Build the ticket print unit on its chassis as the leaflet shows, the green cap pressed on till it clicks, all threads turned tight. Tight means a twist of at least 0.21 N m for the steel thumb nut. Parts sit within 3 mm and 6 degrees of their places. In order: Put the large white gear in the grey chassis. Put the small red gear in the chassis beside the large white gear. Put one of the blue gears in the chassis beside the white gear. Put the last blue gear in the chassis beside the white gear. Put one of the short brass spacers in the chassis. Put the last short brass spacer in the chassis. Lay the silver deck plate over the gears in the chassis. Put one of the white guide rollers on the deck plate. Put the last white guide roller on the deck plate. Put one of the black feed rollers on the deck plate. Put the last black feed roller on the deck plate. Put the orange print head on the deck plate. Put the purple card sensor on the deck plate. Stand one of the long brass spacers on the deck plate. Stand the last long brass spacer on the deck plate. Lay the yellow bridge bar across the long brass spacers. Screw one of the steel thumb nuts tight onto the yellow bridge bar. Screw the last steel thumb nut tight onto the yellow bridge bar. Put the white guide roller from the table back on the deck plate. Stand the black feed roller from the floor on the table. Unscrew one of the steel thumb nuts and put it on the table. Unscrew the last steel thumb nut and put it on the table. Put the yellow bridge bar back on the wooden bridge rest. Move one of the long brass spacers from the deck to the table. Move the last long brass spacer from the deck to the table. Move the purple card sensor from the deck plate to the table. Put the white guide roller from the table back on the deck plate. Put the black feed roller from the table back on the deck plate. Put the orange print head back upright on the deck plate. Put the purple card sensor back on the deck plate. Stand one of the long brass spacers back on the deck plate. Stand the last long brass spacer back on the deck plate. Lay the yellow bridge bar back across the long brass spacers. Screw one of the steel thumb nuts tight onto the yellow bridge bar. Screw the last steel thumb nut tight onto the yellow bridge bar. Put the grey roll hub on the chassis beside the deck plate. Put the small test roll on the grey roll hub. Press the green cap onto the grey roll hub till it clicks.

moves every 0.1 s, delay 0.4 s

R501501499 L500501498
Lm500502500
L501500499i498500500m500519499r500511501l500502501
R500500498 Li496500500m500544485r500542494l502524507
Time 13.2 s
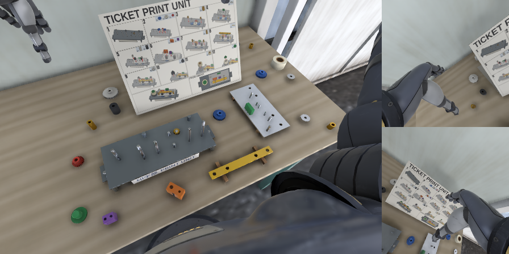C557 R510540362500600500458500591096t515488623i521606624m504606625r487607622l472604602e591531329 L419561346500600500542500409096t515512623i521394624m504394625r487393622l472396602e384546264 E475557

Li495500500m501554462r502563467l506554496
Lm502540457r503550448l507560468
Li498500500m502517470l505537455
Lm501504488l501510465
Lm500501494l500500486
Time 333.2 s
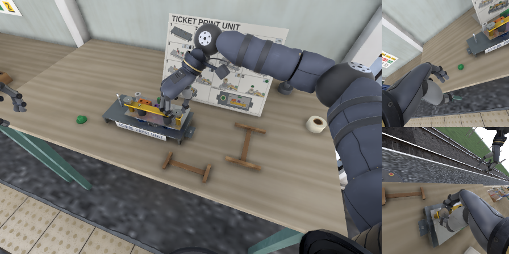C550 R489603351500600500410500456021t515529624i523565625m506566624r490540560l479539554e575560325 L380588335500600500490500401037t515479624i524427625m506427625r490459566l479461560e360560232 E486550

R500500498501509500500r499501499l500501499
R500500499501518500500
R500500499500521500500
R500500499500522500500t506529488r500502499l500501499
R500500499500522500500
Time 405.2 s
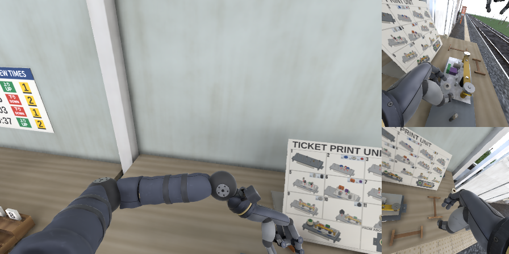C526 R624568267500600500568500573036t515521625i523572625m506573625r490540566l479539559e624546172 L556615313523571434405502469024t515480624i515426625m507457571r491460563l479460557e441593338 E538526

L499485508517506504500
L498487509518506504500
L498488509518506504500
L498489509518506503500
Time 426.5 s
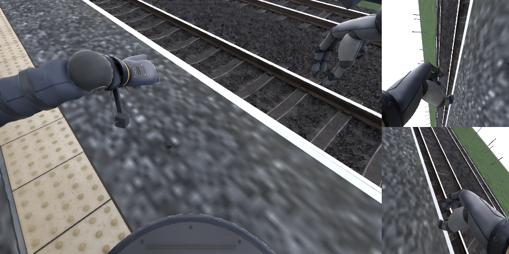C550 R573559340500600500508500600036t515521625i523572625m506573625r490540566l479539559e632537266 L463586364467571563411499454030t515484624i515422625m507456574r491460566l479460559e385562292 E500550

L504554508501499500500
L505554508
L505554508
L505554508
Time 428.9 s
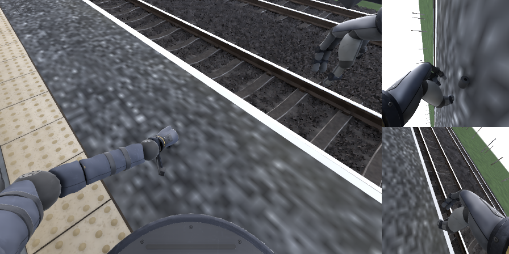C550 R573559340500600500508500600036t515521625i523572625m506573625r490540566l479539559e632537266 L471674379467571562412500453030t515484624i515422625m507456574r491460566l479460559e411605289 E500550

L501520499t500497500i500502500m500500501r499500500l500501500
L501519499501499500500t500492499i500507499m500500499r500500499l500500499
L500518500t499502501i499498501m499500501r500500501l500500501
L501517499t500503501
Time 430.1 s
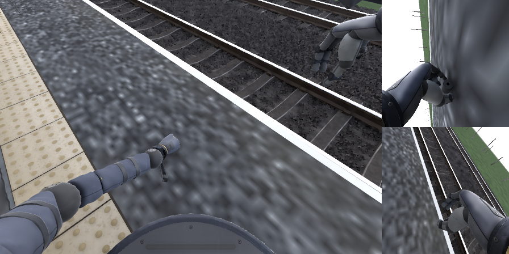C550 R573559340500600500508500600036t515521625i523572625m506573625r490540566l479539559e632537266 L472688379466570562412500452026t515481625i515425626m506456574r490460566l478461560e421613285 E500550

hold
L499501499
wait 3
Lt500493500i500507500
hold
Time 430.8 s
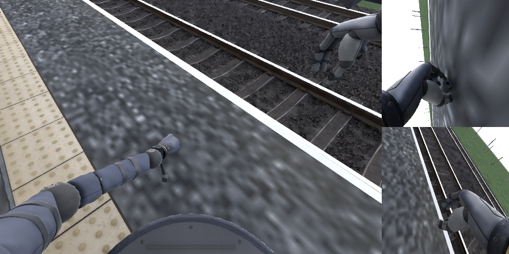C550 R573559340500600500508500600036t515521625i523572625m506573625r490540566l479539559e632537266 L471688378466570562412500452026t515481625i515425626m506456574r490460566l478461560e421613285 E500550

Lt500494500i500507500
Lt500495500i500507500
Lt500495500i501507500
Lt500499499i500503499
Lt500492498i501509497m500500499r500500499l501500499
Lt501484495i502516495m500500497r500500497l501500497
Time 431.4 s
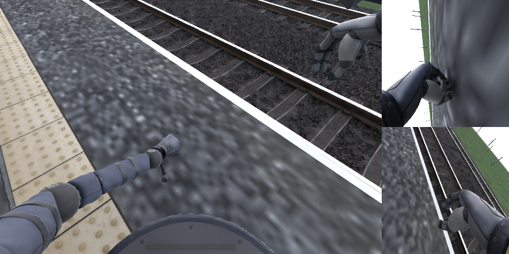C550 R573559340500600500508500600036t515521625i523572625m506573625r490540566l479539559e632537266 L471688378466570562412500452016t515475625i515431626m506456574r490460566l478461560e421613285 E500550

Lt502478493i503520493
Lm500500497r500500497l501500497
Lm500500497r500500497l501500498
Lm500500497r500500497l500500498
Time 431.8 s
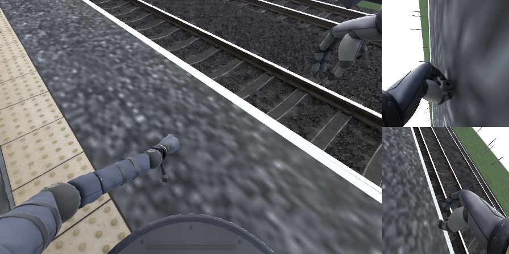C550 R573559340500600500508500600036t515521625i523572625m506573625r490540566l479539559e632537266 L471688378466570562412500452013t515474625i515435626m506456574r490460566l478461560e421613285 E500550

Lm500500497r500500497l500500498
hold
Lm500500497r500499497l500499498
L500497499
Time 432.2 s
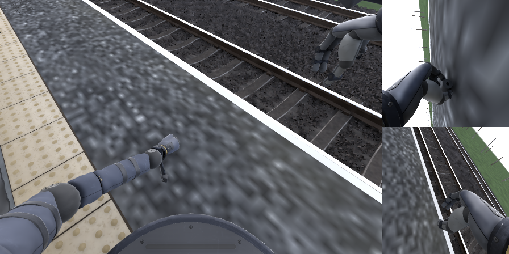C550 R573559340500600500508500600036t515521625i523572625m506573625r490540566l479539559e632537266 L471688378466570562412500452011t515472624i515436625m507456571r490460563l479461556e421613285 E500550

L500491499m500500497l500499498
L500485500m500500497r499499498e491490508
L500482500e490488509
L499482500e491490507
L500485500t502480494m500499499r500498499l500499499e494493504
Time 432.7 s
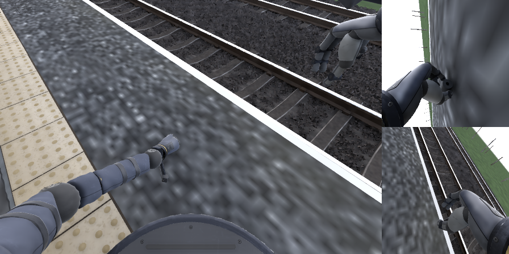C550 R573559340500600500508500600036t515521625i523572625m506573625r490540566l479539559e632537266 L472688378466571562412500452011t515472624i515436625m507456566r491459558l479460553e420613285 E500550

L500490500e497496503
Le500498502
hold
hold
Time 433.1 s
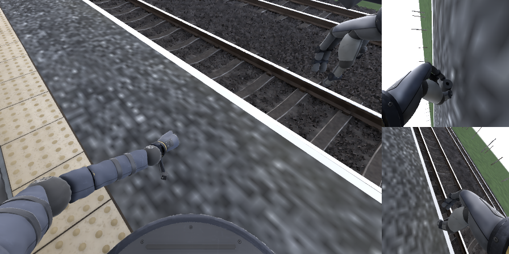C550 R573559340500600500508500600036t515521625i523572625m506573625r490540566l479539559e632537266 L471681378466570562412500452011t515472624i515436625m507456563r490459556l478459552e416609288 E500550

hold
hold
L501500501
hold
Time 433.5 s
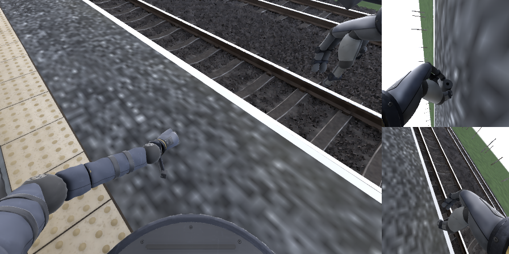C550 R573559340500600500508500600036t515521625i523572625m506573625r490540566l479539559e632537266 L472679378466571562412500452012t515472624i515436625m507455562r490457556l478458551e414607288 E500550

hold
hold
L500490499
L500479499
L500465499499500500500
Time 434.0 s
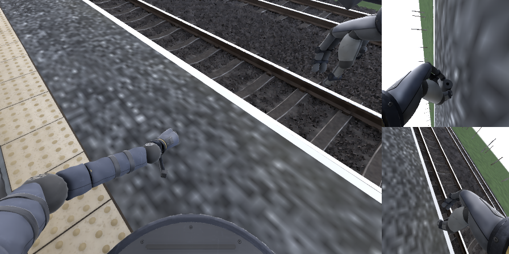C550 R573559340500600500508500600036t515521625i523572625m506573625r490540566l479539559e632537266 L472679379466570562412500452012t515472624i515436625m507455562r490457556l478458551e414607288 E500550

L501456496497499499500
L501450492493498496500
L501450488488498493500
L501454486485497492500
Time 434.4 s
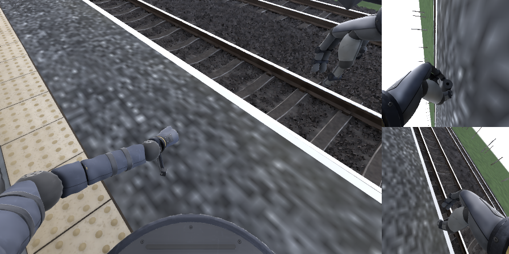C550 R573559340500600500508500600036t515521625i523572625m506573625r490540566l479539559e632537266 L472674379466570562412500452012t515472624i515436625m507455562r490457556l478458551e412605289 E500550

L502461484484497491500
L502466482484497491500
L502467481484497490500e489476505
L503469480484497490500e489478503
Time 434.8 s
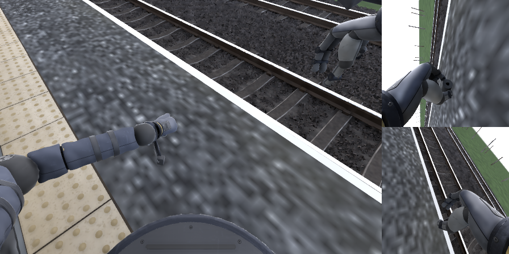C550 R573559340500600500508500600036t515521625i523572625m506573625r490540566l479539559e632537266 L472652374470580552414500450012t515472624i515436625m507455562r490457556l478458551e403594293 E500550

L502470479484496490500e490482501
L502470478484496490500
L502471478484497489500
L502471479485497489500
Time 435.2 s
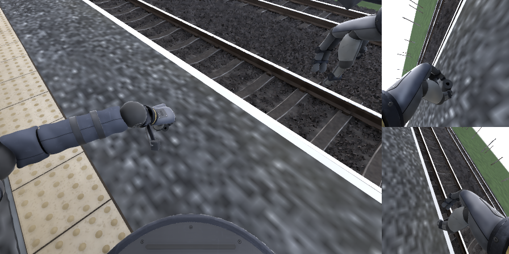C550 R573559340500600500508500600036t515521625i523572625m506573625r490540566l479539559e632537266 L474637366480593531416500446012t515472624i515436625m507455562r490457556l478458551e396582295 E500550

L502472479485496489500
L503471479485496489500
L502472478485497489500
L502472478485497489500
